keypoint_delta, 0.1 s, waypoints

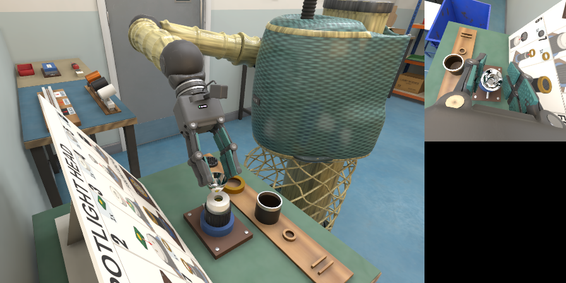R 18 284 378, 33 68 -65, -89 0 -45, 43. Camera 420, 2 51 86, 100 -3 0

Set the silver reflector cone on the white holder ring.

R506507485496501498504500502
